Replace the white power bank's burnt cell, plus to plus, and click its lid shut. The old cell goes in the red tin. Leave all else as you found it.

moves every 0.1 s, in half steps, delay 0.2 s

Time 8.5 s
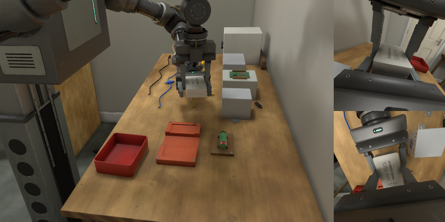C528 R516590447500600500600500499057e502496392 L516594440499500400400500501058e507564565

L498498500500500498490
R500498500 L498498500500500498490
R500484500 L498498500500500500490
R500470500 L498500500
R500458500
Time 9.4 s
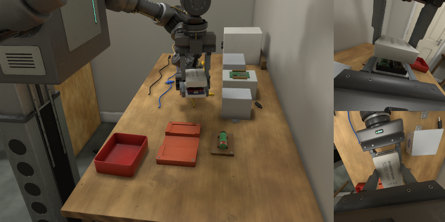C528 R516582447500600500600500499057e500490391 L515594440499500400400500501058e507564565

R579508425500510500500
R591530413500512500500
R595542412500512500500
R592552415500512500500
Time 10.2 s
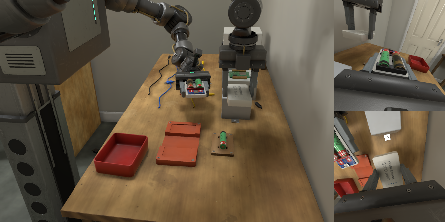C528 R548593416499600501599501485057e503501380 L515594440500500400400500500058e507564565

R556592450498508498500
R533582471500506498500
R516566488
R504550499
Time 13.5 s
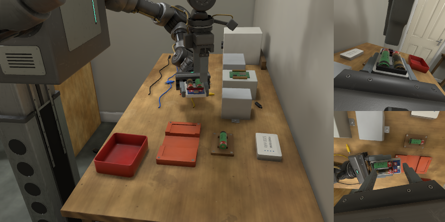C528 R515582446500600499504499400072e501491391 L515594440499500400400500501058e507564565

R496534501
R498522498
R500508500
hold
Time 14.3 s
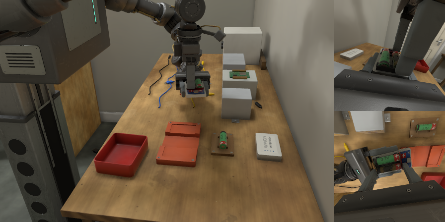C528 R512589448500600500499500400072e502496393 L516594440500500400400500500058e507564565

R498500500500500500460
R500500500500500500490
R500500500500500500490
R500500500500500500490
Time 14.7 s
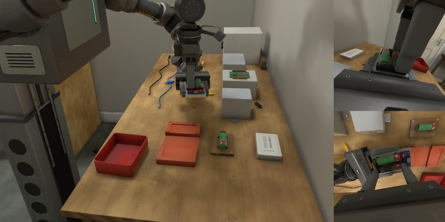C528 R512589448500600500499500400063e502496393 L516594440500500400400500500058e507564565

R500492500
R500480500
R500468500
R498464500
R491468493
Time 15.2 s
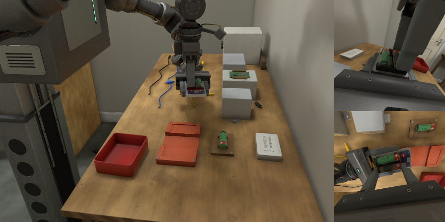C528 R512585449500600500499500400063e502494392 L516594440500500400400500500058e507564565

R479478476500502502500
R461492455501504506500
R438510431504508515500
R420522416505510521500e497522402
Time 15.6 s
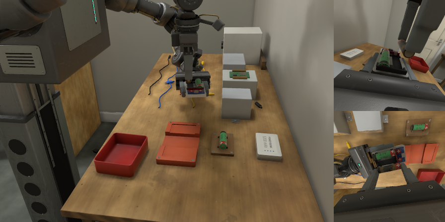C528 R508581444498600500498500400063e501491387 L516594440499499400400500501058e507564565

R413528409504512523500
R411534409504514525500
R411536409504514525500
R411540409502514525500
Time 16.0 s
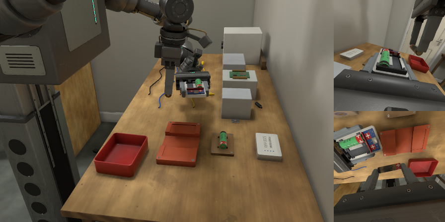C528 R492586427484599504490502401063e499497366 L515594440499500400400500501058e507564565

R413542409502512525500
R415544412502512525500e464552405
R418546416500512524500e461548411
R430546428501510520500
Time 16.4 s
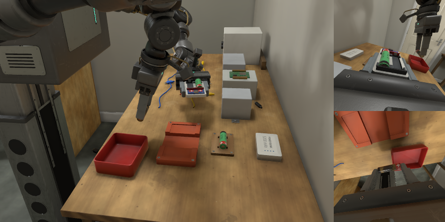C528 R475595409469595508480502402063e494508346 L516594440500500400400500500058e507564565

R451540450
R474528472499502504500
R488514488
R496504497
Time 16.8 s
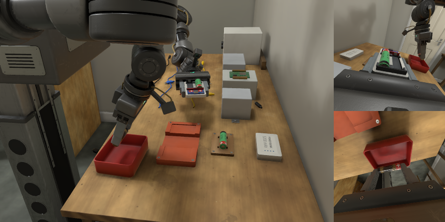C528 R464603398461591510476501403063e488516334 L515594440500500400400500500058e507564565

hold
hold
R504518501
R508536503
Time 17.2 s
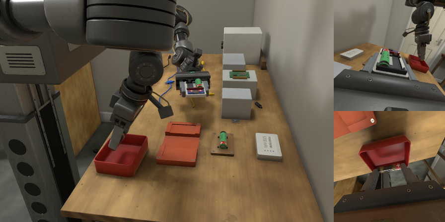C528 R463603398461591510476500403063e488517334 L516594440500500400400500500058e507564565

R508546503
R504542501
R500538500
R500530500
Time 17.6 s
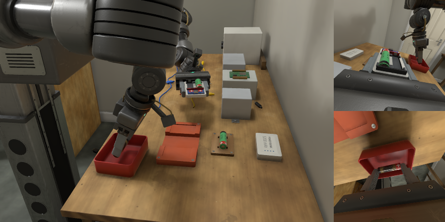C528 R465611398460591510476500403063e489523335 L516594440500500400400500500058e507564565

R500518500
hold
R500502500500502500500
hold
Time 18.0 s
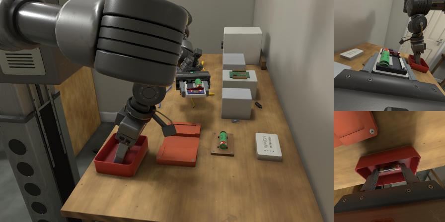C528 R465615398461591510476500403063e489527335 L516594440500500400400500500058e507564565

hold
R498500500500500500511
hold
hold
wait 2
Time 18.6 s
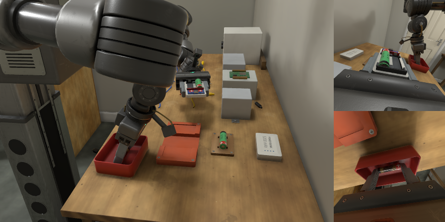C528 R465615398461591510475500403063e489527335 L516594440500500400400500500058e507564565

hold
hold
hold
R500486500
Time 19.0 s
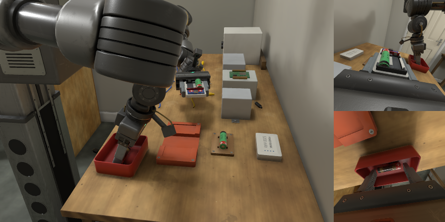C528 R465615398461591510475500403074e489527335 L515594440499500400400500501058e507564565

R500460500
R510444504
R525446506500500498500
R557460511499498492500e507452517
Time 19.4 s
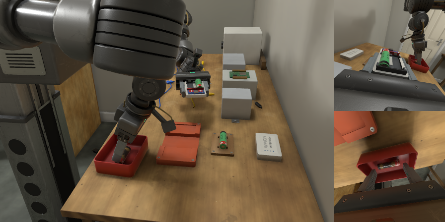C528 R465609398461591510475500403074e489522335 L516594440499500400400500501058e507564565

R596474517497496483500e519454533
R628484524496496477500e527458549
R643492529494496473500
R650496528493496470500
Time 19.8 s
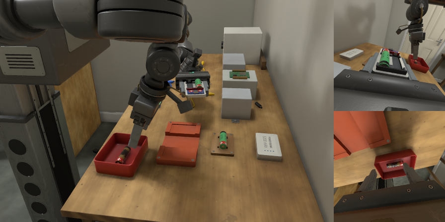C528 R482603401469595508477501403074e492513340 L515594440500500400400500500058e507564565

R650502528493494470500
R648506525493494470500
R644512525494496471500e528494569
R624516522496496475500
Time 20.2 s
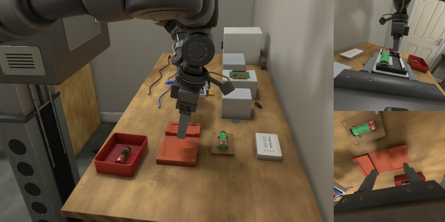C528 R512603407488599503480500402074e498510353 L515594440500500400400500500058e507564565

R591522516497498483500
R553522510
R524512504499500496500
R504504499
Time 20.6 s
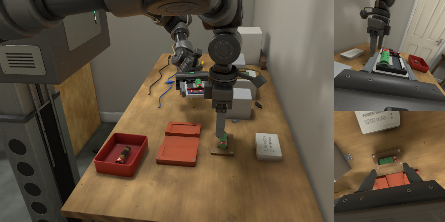C528 R531606410499600500482500402074e502511363 L516594440500500400400500500058e507564565

hold
hold
R498516502
R498530502
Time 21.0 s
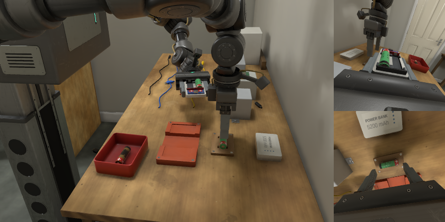C528 R532607410500600500482500402074e502511364 L515594440499500400400500501058e507564565

R498538502
R500532500
R498520500
hold
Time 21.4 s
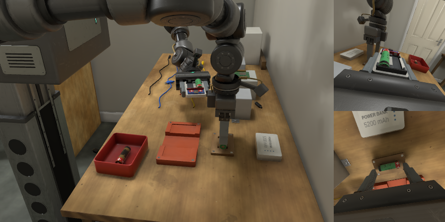C528 R532613411500600500482500402074e503516364 L516594440500500400400500500058e507564565

R500500500
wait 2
R500500500500500500460
R500500500500500500460
R500498500500500500460
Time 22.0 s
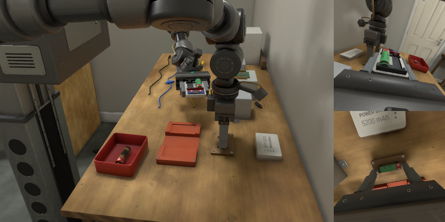C528 R532614411500600500482500402074e503517364 L516594440500500400400500500058e507564565

R500498500500500500460
R500498500500500500490
R498500500500500500490
R498488500500500500490
R500464500
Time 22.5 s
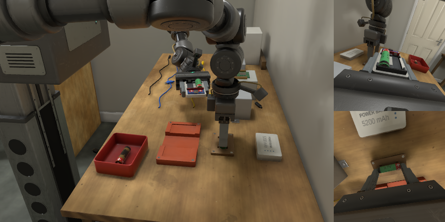C528 R532614411500600500482500402063e503517364 L516594440499500400400500501058e507564565

R500432502498498500500
R494406509496494501500
R487388520494492501500e488410522
R480382539494490501500e485392544
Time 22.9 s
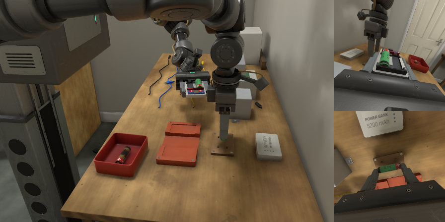C528 R531603411500600499484499401063e502509364 L516594440499500400400500501058e507564565

R469394558492490501500e482394562
R459412579491488503500e481404584
R449438595491488503500e485432595
R445464605491490503500e492462600
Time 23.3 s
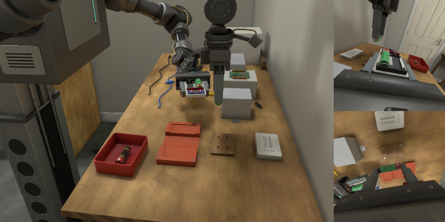C528 R526581422500600494491494401063e498488376 L515594440499500400400500501058e507564565

R445490607494490501500
R450512597494492501500
R462528573496494501500
R477536543
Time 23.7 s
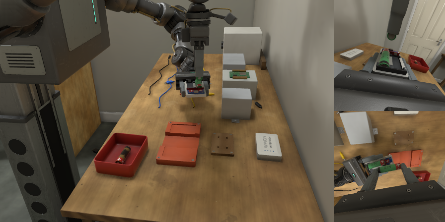C528 R515578442500599488498488401063e497484396 L515594440499500400400500501058e507564565

R491530517
R498516502
hold
hold
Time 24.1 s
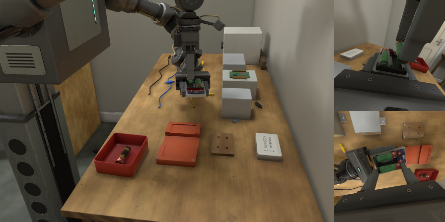C528 R512583448499599487499487401063e499488402 L516594440500500400400500501058e507564565

hold
R500506500498498500500
R502514500
R501514504502498500500
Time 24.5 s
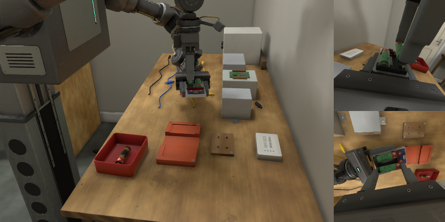C528 R512584448499599487499487401063e499488403 L515594440500500400400500500058e507564565

R501506508508500499500
R499504504516500501500
R498508500520500499500
R498514498516500501500
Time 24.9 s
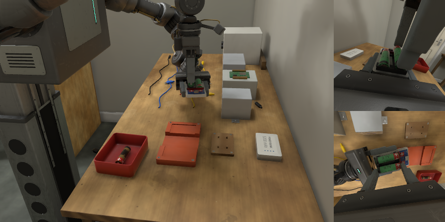C528 R512586449500600492500492400063e500490400 L516594440500500400400500500058e507564565

R500522500
R500526502
R500528502
R498522500
